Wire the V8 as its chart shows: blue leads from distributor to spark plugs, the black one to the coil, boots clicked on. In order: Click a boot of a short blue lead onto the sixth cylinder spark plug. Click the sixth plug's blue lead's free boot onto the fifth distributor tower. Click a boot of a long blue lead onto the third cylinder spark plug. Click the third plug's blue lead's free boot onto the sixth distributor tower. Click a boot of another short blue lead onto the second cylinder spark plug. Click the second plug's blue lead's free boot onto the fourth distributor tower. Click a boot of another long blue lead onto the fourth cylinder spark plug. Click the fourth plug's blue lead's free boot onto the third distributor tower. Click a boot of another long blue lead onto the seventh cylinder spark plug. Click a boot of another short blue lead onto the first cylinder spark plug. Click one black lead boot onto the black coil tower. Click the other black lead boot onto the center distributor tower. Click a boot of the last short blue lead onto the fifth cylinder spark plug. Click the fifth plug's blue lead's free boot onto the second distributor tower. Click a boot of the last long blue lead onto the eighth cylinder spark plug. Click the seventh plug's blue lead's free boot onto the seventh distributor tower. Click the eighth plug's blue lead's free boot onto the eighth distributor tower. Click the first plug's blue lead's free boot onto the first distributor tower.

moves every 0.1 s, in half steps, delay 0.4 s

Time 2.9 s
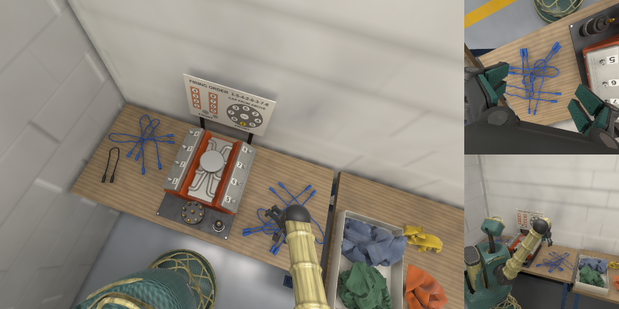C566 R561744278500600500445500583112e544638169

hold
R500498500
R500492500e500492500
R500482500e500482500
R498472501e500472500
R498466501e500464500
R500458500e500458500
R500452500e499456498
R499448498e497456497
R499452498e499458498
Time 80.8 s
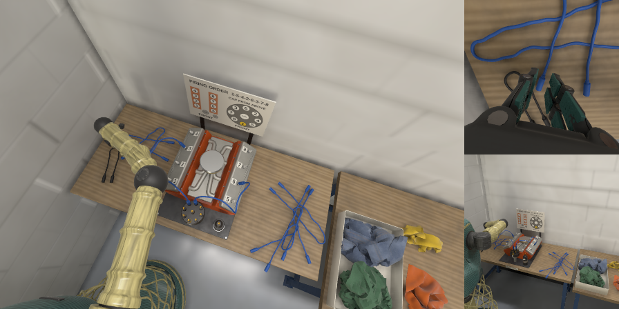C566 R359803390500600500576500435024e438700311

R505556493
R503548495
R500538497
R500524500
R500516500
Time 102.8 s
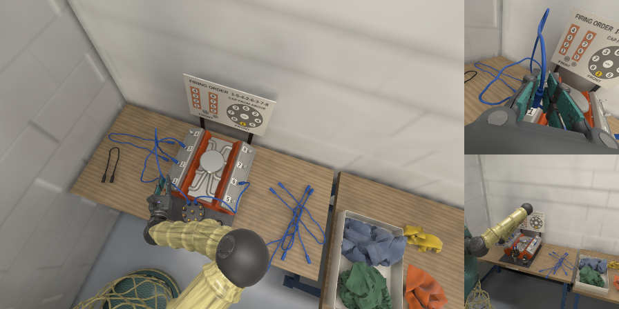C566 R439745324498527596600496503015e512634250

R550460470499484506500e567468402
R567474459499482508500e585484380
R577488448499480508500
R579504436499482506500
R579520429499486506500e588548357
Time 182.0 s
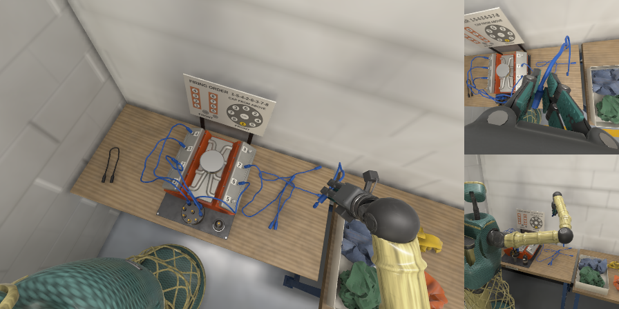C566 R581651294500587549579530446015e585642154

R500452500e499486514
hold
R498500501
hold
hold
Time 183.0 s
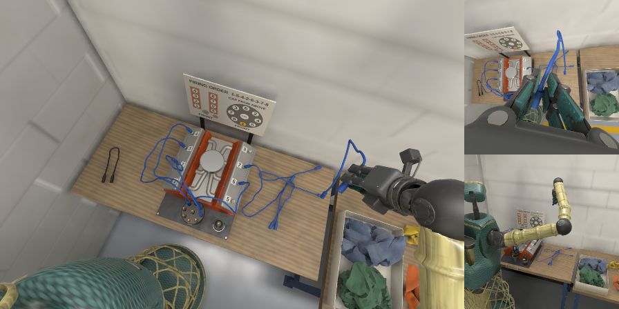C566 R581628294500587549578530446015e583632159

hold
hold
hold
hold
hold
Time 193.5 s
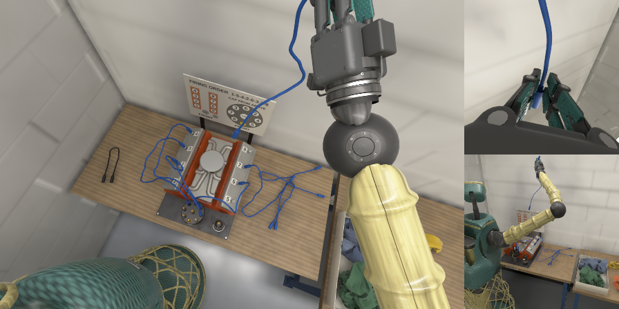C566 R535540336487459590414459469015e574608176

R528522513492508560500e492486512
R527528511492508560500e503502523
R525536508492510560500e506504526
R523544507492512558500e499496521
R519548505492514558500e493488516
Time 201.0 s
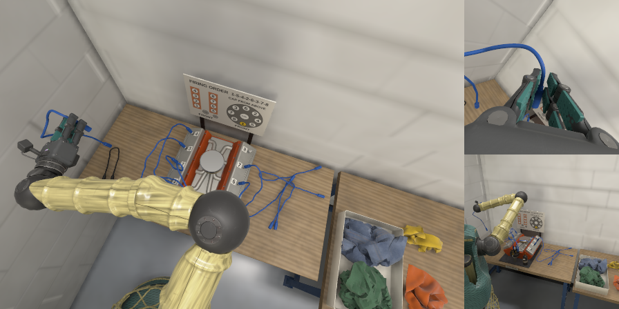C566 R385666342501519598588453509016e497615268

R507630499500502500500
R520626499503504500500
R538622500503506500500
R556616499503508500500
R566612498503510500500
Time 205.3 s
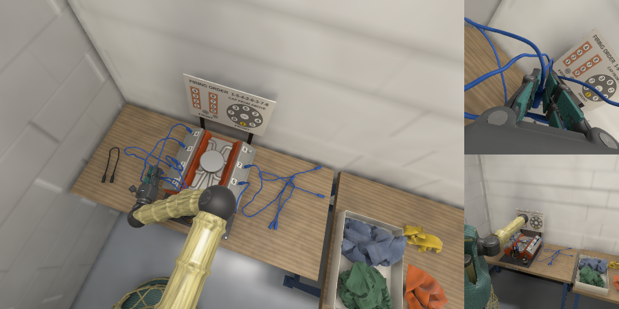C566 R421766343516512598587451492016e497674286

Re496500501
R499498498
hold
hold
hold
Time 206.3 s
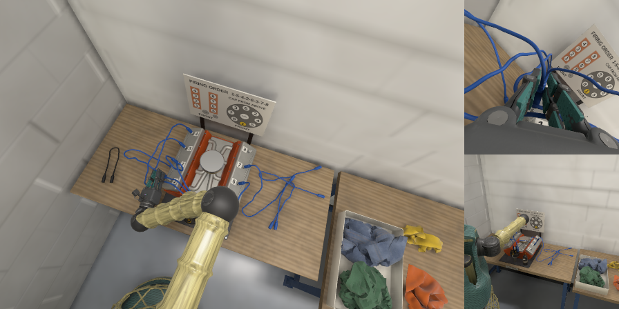C566 R424768339516512598587451492016e499674285

hold
hold
hold
R502502499
R503506497501500502500
R505508496503500503500
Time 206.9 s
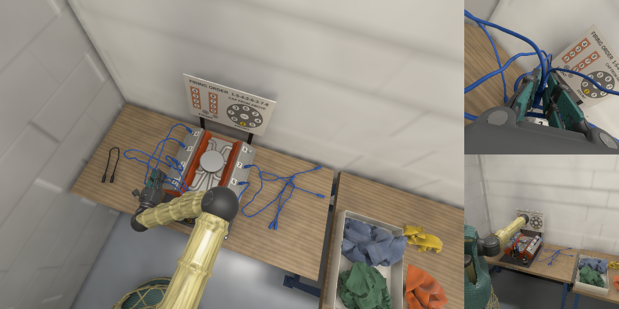C566 R424768339516512598587451492016e499674285

R505508496
R506510498
R506510498
R505508496
R505508496
R504510499
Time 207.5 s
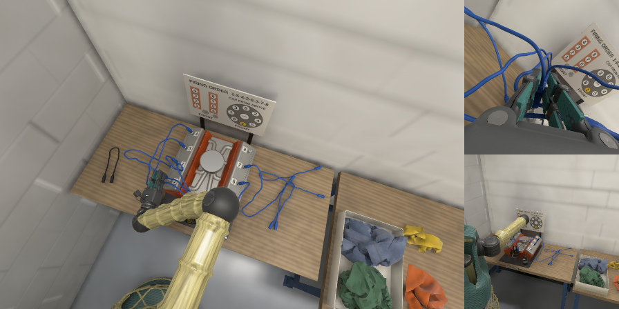C566 R426770339516511598587452491016e500676285

R504510499
R506512498
R509512498
R509512498
R509514498
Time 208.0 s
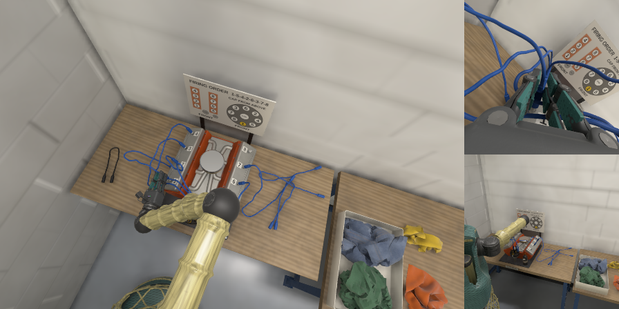C566 R427772338516511598587452491016e500678285

R510518497
R512518498497502500500
R512516498
hold
hold
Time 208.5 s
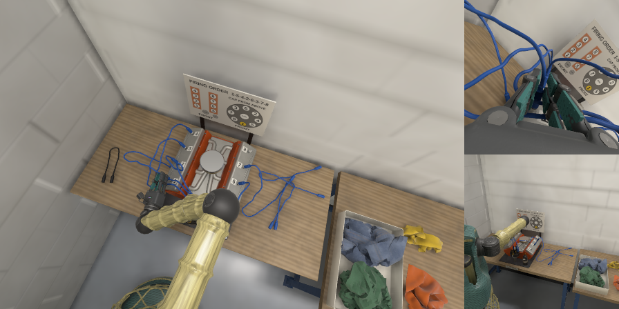C566 R428774338515510598587452491015e501679285

hold
R504504499
R500496500
R498496501
hold
R499496498
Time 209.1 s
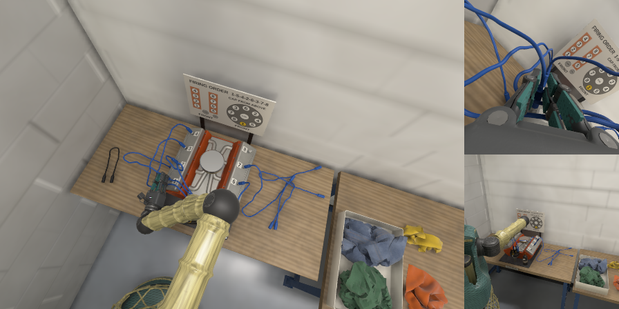C566 R428774338515510598587452491015e501679285

hold
hold
hold
hold
hold
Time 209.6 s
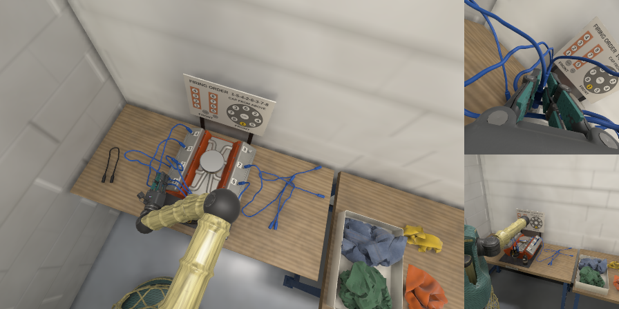C566 R428774338516512598587452491015e501679285

R499498498
hold
hold
R499498498500500500500
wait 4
R499498498500500500510
R499498498500500500508
hold
hold
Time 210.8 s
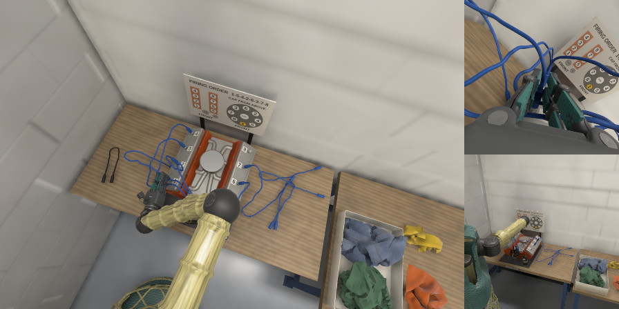C566 R428774338516512598587452491015e501679285

R499500493
R494492467
R487482439
R481478423
R479478417500500500500
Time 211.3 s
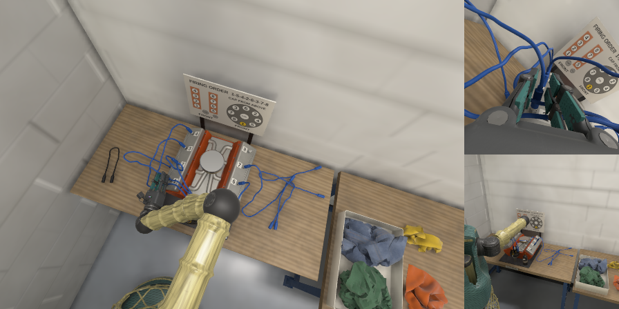C566 R428774338516512598587452491024e501679285

R474478410494500502500
R461478413484498505500
R435484439469492512500
R411492472457486517500
R399498502454484516500e491466502
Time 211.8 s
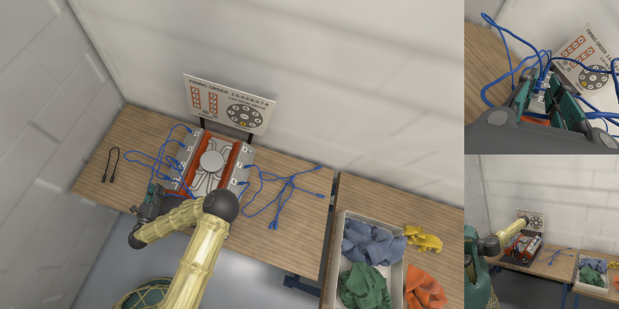C566 R423769317515514598588453493024e500680285

R395504523454484516500e485464504
R392506541454484514500
R394510550455486511500
R396512556457490507500
R398516559458494506500
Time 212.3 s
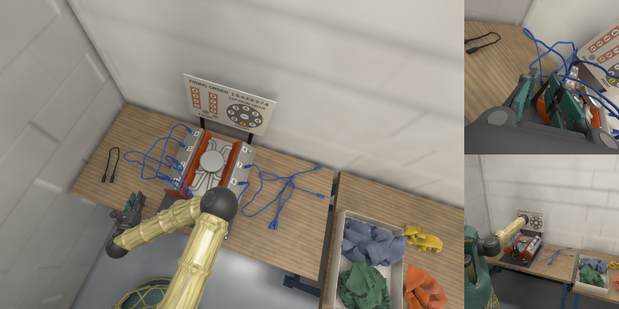C566 R403767310503545589592465515024e499675286

R402520564460496504500
R406522565461500503500
R408522564463506502500
R409526563463510502500
R411532564466516502500e403542514
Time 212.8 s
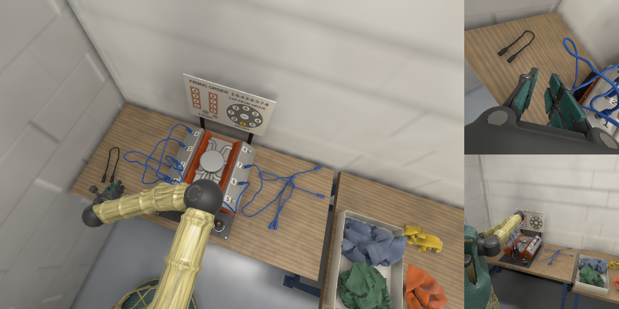C566 R376771325493576565593481532024e487669289

R412538563467520501500e398562511
R418546558467524501500e393566504
R426548555470528501500e388570498
R437552543473528501500
R448550534476526502500
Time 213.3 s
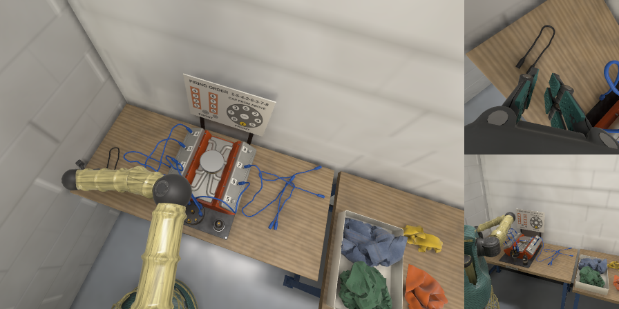C566 R351779342497593536596493527024e463673294

R465554523476522502500
R477554513480516504500
R489554509488508502500
R497548503496504501500
R500528500
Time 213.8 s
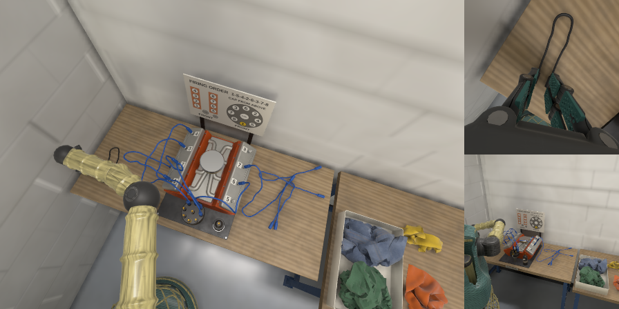C566 R334793354501600508600498505024e435693293

hold
hold
hold
R504522499500500500506
R512544498
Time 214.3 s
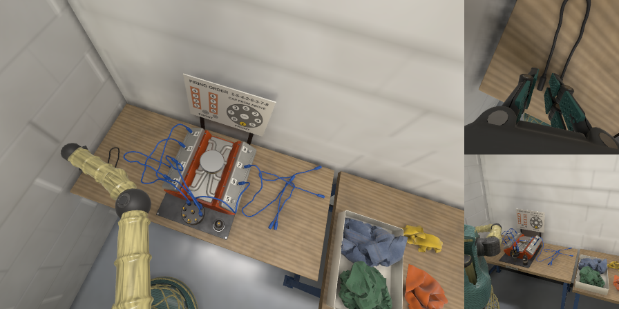C566 R332804355500600500600500499024e424705290

R513558497
R512558498e491530486
R506552498
R504542499
R502530499
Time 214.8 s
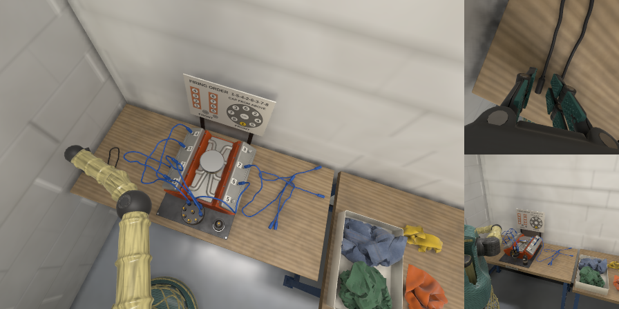C566 R334812355500600500600500499030e424709289

R500516500
R498512501
R500514500
hold
hold
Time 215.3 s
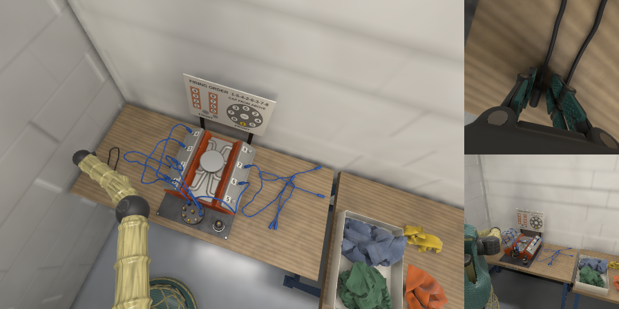C566 R335821355500600499600500499030e421714286

R500512500503500500490
R500512500502500499490
R500512500500500500490
R500510500501500502490
R500510500503500500490
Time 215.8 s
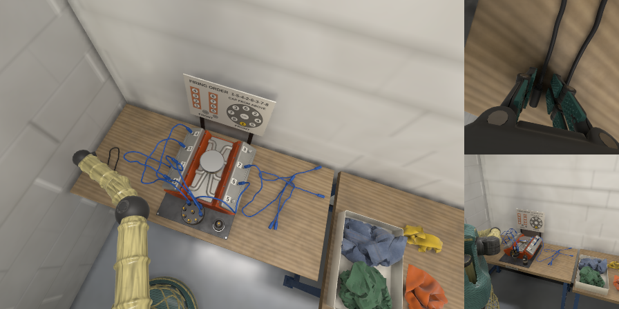C566 R335821355500600500600500499028e421714286

R500510500502500499492
R500510500500500500492
R500510500500500500492
hold
hold
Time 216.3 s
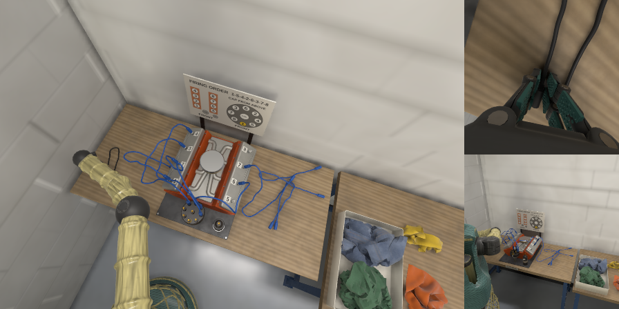C566 R335821355500600500600500499016e421715286

R500486500
R502460499503500500500
R506438495504502499500
R514436486507504497500
R527446473513504494500
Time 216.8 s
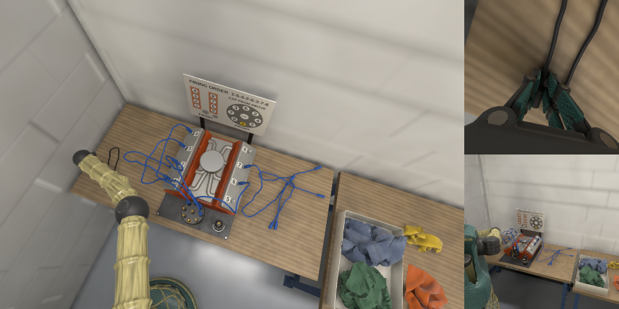C566 R335821355500600499600500499015e421715286

R541458462518506493500
R554466449522506492500
R565472437525504490500
R570478428527500491500
R573480425525498493500
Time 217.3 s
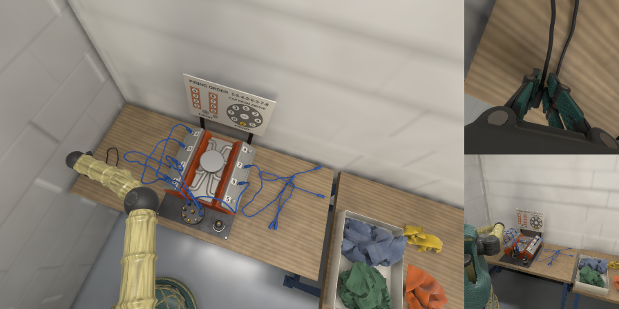C566 R339807351503600509600497496015e432702291

R576480423525496495500
R578480422523494497500e571460499
R572480424523494500500
R566478432520496502500
R556472442518498503500
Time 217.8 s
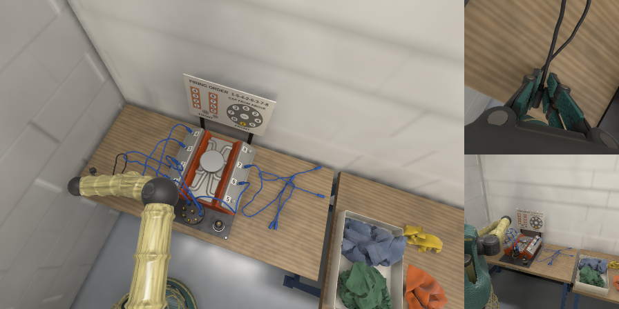C566 R357800333509594533600492494015e451684295

R545464454518502506500
R529458469517502505500
R516460482514502501500
R505474493508502501500
hold
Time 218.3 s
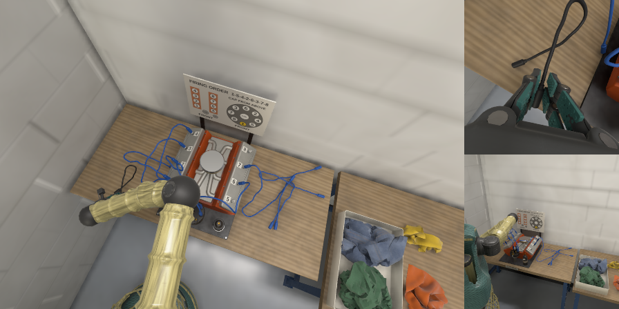C566 R376792313505585553600497496015e472674293

hold
hold
R500500500
hold
B497500495
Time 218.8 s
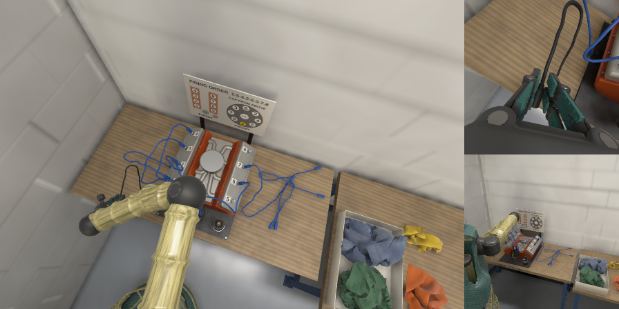C566 R378786311504581559600498495015e474672293

B490500481
R503498497 B481501464
B475501453
R505494493 B473501451
R499498498 B475501457
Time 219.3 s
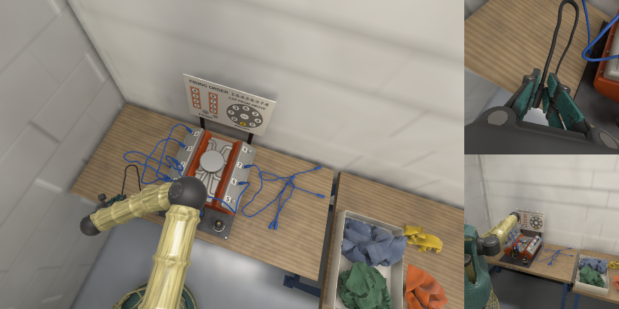C566 R382787310506581558600498492015e478672289

B482500470
R495502504 B492500487
hold
R495504504
hold
